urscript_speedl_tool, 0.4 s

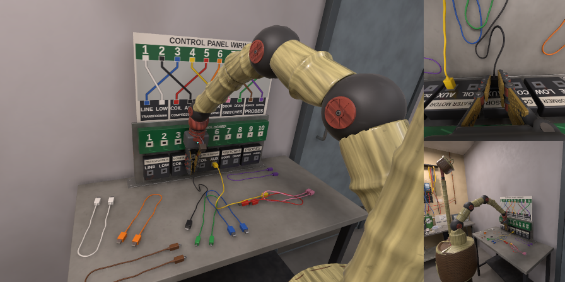R -43 530 914, -7 98 18, -92 1 -40, 18. Base. Camera 612, 3 40 92, 100 -8 0

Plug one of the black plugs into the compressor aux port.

speedl(in_tool([-0.022, 0.002, -0.002, 0.01, -0.05, 0.00]), a=5)
rq_move(255)
set_base([0.000, 0.000, 0.000])
